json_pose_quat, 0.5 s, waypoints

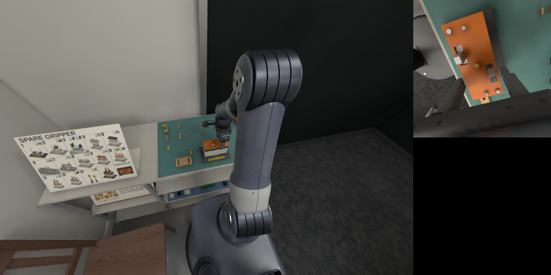R 437 -32 117, 1 0 -100, 100 -1 1, 65. Base. Head -13 52. Camera 14 151 732, 60 -15 -79, -23 -97 1
{"arm": {"position": [0.437, -0.032, 0.117], "rotation": [0.002, 0.710, 0.704, 0.002], "gripper": 0.065}, "base": [0.000, 0.000, 0.000], "head": [-0.230, 0.906]}

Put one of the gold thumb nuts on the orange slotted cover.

{"arm": {"position": [0.442, -0.025, 0.151], "rotation": [0.000, 0.713, 0.701, 0.008], "gripper": 0.038}}
